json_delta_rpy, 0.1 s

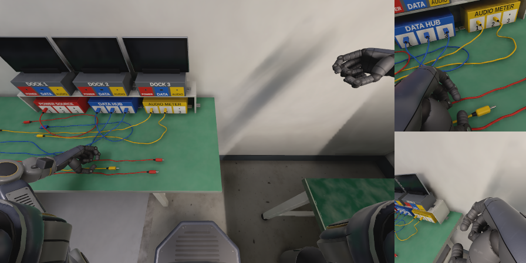R 480 -384 1142, -16 81 -56, 98 20 0, 11, tips 17 29 107, 18 66 108, 6 43 74, -10 40 66, -22 39 60. L 364 378 844, 0 -50 -86, -100 -1 0, 8, tips 18 -31 106, 18 -63 108, 7 -44 74, -10 -40 66, -21 -39 60. Base. Head 0 54. Camera 105 -1 1411, 59 0 -81, 0 -100 0

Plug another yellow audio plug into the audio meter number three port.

{"right": {"grip": 0.12}, "left": {"position": {"x": -0.1, "y": -8.0, "z": -9.1}}}
